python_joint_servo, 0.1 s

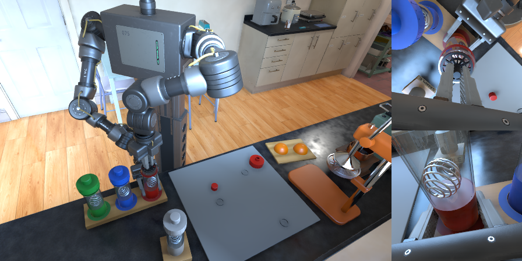R joints 41 -1 -108 75 34 -33 -129, 479 198 42, 66 67 -34, 71 -70 0, 56. L joints 103 27 -114 112 -69 4 65, 479 199 205, 0 0 -100, -95 31 0, 12. Torso joints 933. Base. Camera 945 514 835, -73 -22 -65, -34 94 5
right.servo_j([0.719, -0.023, -1.889, 1.313, 0.587, -0.579, -2.252])
right.gripper.move(0.056)
left.servo_j([1.794, 0.476, -1.997, 1.962, -1.200, 0.066, 1.136])
left.gripper.move(0.012)
torso.move(0.933)
base.move(0.000, 0.000, 0.000)

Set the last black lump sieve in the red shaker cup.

right.servo_j([0.719, -0.024, -1.891, 1.312, 0.588, -0.579, -2.254])
right.gripper.move(0.046)
left.servo_j([1.771, 0.474, -2.004, 1.952, -1.191, 0.045, 1.129])
left.gripper.move(0.008)
